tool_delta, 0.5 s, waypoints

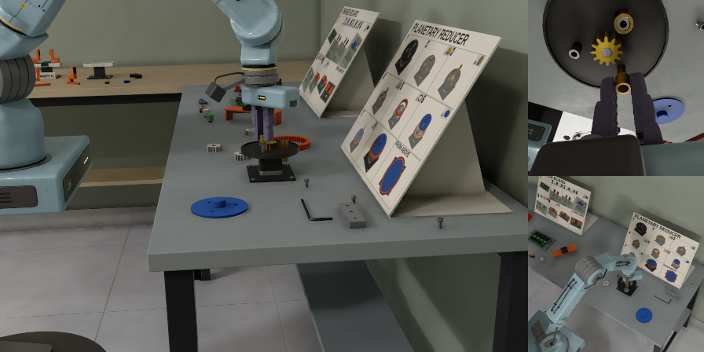R -11 264 1131, 0 100 0, 73 -1 -68, 13. Camera 349, -1 29 96, 100 2 0

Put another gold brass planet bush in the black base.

R500500505500500500487
